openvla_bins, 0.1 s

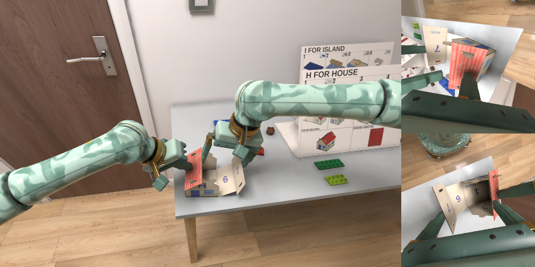R 68 74 524, -23 69 69, -97 -17 -16, 110. L -37 97 541, 57 38 73, -81 42 41, 0. Base. Head -9 44. Camera 537, 0 -71 -70

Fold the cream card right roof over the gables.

140 137 137 128 132 124 254 128 128 128 128 128 128 0 128 128 128 128 128
